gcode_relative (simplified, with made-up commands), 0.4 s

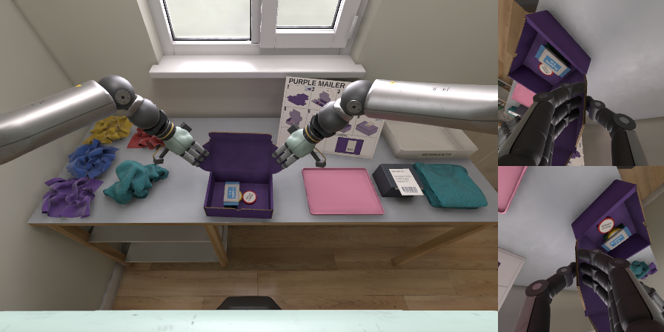R 589 -110 928, 14 45 -88, -75 63 20, 0, tips 0 -10 144, 23 3 144, 0 4 145, -23 6 146. L 599 166 926, 12 -45 -88, 77 60 -20, 0, tips 0 10 144, 23 -2 145, 0 -4 146, -23 -6 146. Base. Head 0 52. Camera 131 0 1480, 61 0 -79, 0 -100 0

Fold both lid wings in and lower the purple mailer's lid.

T1 G91 G1 X-19.7 Y17.1 Z-0.9 A0.2 B-1.0 C-23.2 S0.5
T1 M100 (index) 0.0 -1.4 -0.9
T1 M100 (ring) 0.0 0.7 1.5
T2 G91 G1 X-19.4 Y-14.4 Z-0.2 A-0.7 B-0.8 C22.4 S0.0
T2 M100 (thumb) 0.0 -0.9 0.2
T2 M100 (ring) 0.0 1.0 0.3
